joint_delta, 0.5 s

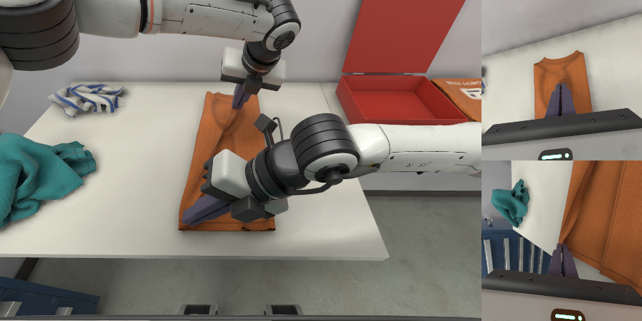R joints 75 32 -84 130 -106 53 -83, 300 89 811, -1 70 -72, 0 -72 -70, 3. L joints 110 -8 -122 59 96 -74 65, 619 10 823, 41 25 -88, 6 -97 -24, 3. Torso joints 209. Base. Head 0 52. Camera 146 0 1172, 62 0 -78, 0 -100 0

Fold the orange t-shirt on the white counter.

R494505499503494493498497 L491497502500486499508497 B500500500 E499500
